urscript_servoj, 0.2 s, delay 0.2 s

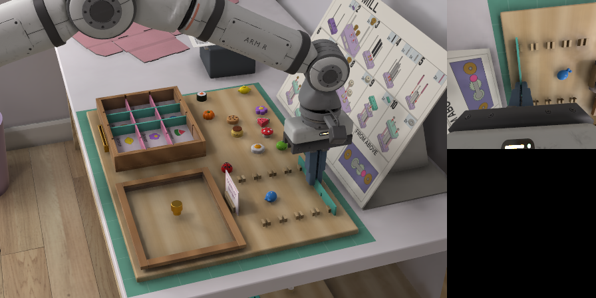R joints 11 65 53 0 63 81, 768 -137 31, -1 0 -100, -100 3 1, 2. Torso joints 488. Base. Camera 281 -1076 795, 26 79 -56, 95 -32 -1
servoj([0.1904, 1.1341, 0.9191, -0.0010, 1.1015, 1.4069])
rq_move(250)
set_torso([0.488])
set_base([0.000, 0.000, 0.0000])

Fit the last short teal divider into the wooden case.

servoj([0.1853, 1.0340, 0.9866, 0.0077, 1.1322, 1.3558])
rq_move(255)
